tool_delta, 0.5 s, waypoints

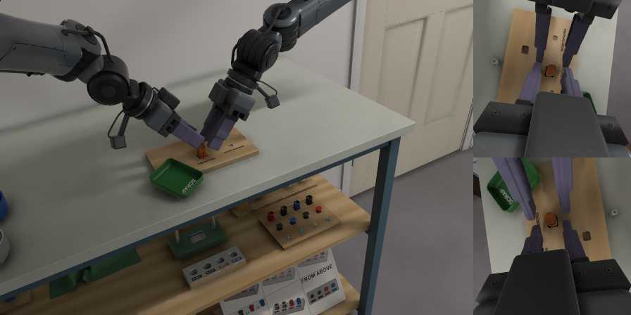R -93 433 727, -55 79 -28, -45 0 89, 34. L -128 411 710, 57 77 29, 45 0 -89, 34. Base. Camera 478, -5 55 83, 100 9 0

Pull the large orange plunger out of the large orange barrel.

R501500517500514500500 L501500516501516501500 B500500500
